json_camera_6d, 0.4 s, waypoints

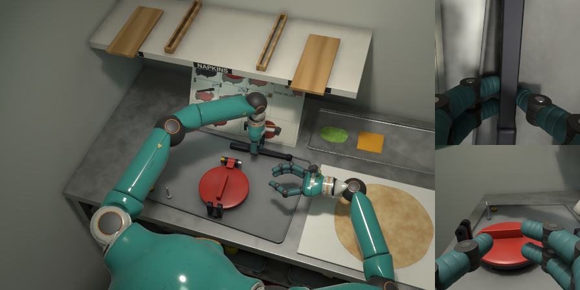R 180 102 1477, -94 -13 32, 30 -76 58, 25, tips 0 -22 145, 12 20 146, -12 20 146. L 140 16 1696, 8 63 77, -30 75 -59, 10, tips 0 14 145, 12 -13 146, -12 -13 146. Base. Camera 1374, -7 -62 -78
{"right": {"position": [0.180, 0.102, 1.477], "rotation": [-0.167, -0.641, -0.749, 0.302, -0.757, 0.580], "gripper": 0.025, "thumb": [0.000, -0.022, 0.145], "index": [0.012, 0.020, 0.146], "middle": [-0.012, 0.020, 0.146]}, "left": {"position": [0.140, 0.016, 1.696], "rotation": [0.952, 0.182, -0.245, -0.295, 0.751, -0.590], "gripper": 0.010, "thumb": [0.000, 0.014, 0.145], "index": [0.012, -0.013, 0.146], "middle": [-0.012, -0.013, 0.146]}, "base": [0.000, 0.000, 0.000]}

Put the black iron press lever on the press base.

{"right": {"position": [0.180, 0.103, 1.477], "rotation": [-0.167, -0.640, -0.750, 0.302, -0.757, 0.579], "gripper": 0.026, "thumb": [0.000, -0.022, 0.145], "index": [0.012, 0.020, 0.146], "middle": [-0.012, 0.021, 0.146]}, "left": {"position": [0.136, -0.014, 1.656], "rotation": [0.952, 0.182, -0.247, -0.285, 0.821, -0.494], "gripper": 0.000, "thumb": [0.000, -0.009, 0.133], "index": [0.012, 0.004, 0.139], "middle": [-0.012, 0.004, 0.139]}, "base": [0.000, 0.000, 0.000]}
